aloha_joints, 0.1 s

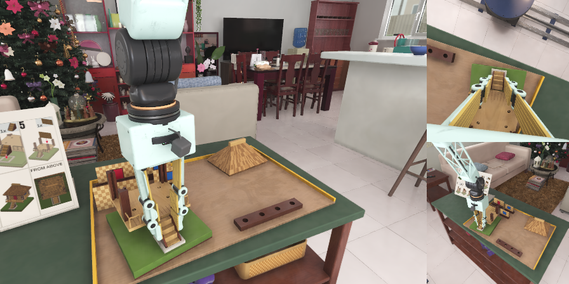R joints 57 36 115 0 29 -3, 406 -572 75, 0 0 -100, 81 59 0, 35. Torso joints 13. Base. Camera 302 -157 435, 0 -92 -39, -100 0 -1
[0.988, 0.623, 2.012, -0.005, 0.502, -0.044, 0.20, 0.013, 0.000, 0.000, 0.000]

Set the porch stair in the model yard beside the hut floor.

[0.988, 0.623, 2.012, -0.005, 0.502, -0.044, 0.29, 0.013, 0.000, 0.000, 0.000]
